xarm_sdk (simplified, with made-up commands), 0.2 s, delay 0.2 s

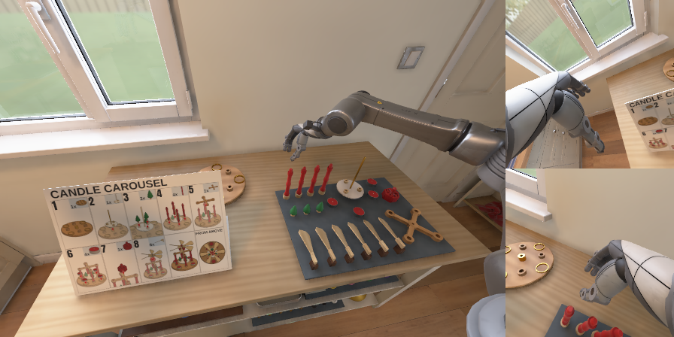R 672 -238 970, 3 32 -95, 100 3 4, 36, tips 14 24 134, 25 77 136, 7 77 135, -11 44 71. L 455 481 1227, 0 -1 -100, -97 -26 0, 104, tips 9 10 133, 25 -112 135, 6 -113 135, -11 -113 131. Base. Camera 137 -13 1388, 74 -12 -66, -16 -99 0
right.set_servo_cartesian([672.3, -238.4, 969.8, 177.6, -18.6, 92.7])
right.set_gripper_position(297)
right.move_thumb(14.3, 24.5, 134.0)
right.move_index(25.2, 77.1, 135.6)
right.move_middle(6.8, 76.8, 135.4)
right.move_ring(-10.7, 43.7, 71.4)
left.set_servo_cartesian([454.8, 480.9, 1227.0, 180.0, -0.5, -74.9])
left.set_gripper_position(850)
left.move_thumb(8.8, 10.0, 133.1)
left.move_index(24.9, -112.4, 134.9)
left.move_middle(6.5, -112.6, 135.3)
left.move_ring(-11.3, -113.2, 131.3)
base.move(0.0, 0.0, 0.0)

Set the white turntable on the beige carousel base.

right.set_servo_cartesian([642.2, -332.1, 998.0, 177.8, -27.1, 87.8])
right.set_gripper_position(298)
right.move_thumb(14.6, 24.5, 133.4)
right.move_index(25.5, 77.4, 135.8)
right.move_middle(6.5, 77.4, 135.3)
right.move_ring(-10.7, 43.7, 71.5)
left.set_servo_cartesian([454.8, 480.5, 1227.1, 180.0, -0.4, -74.9])
base.move(-0.2, 0.0, 0.0)
